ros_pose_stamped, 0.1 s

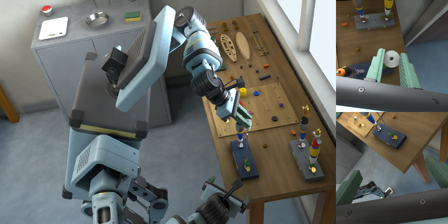R 419 -277 1071, 27 75 -60, 83 -50 -26, 110. L 503 -61 1152, 61 -15 -78, -25 -97 -1, 25. Base. Camera 392 -972 2126, -12 71 -70, 99 1 -15
right_pose: {position: {x: 0.4186, y: -0.2766, z: 1.0706}, orientation: {x: -0.806, y: -0.390, z: -0.317, w: 0.313}}
right_gripper: {position: 0.1100}
left_pose: {position: {x: 0.5030, y: -0.0607, z: 1.1516}, orientation: {x: 0.935, y: -0.121, z: 0.332, w: 0.037}}
left_gripper: {position: 0.0253}
base: {forward: 0.0000, left: 0.0000, turn_left: 0.000}

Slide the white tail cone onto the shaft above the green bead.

right_pose: {position: {x: 0.4184, y: -0.2763, z: 1.0708}, orientation: {x: -0.806, y: -0.390, z: -0.317, w: 0.313}}
left_pose: {position: {x: 0.5014, y: -0.0620, z: 1.1396}, orientation: {x: 0.935, y: -0.121, z: 0.332, w: 0.037}}
left_gripper: {position: 0.0218}
base: {forward: 0.0000, left: 0.0002, turn_left: 0.000}
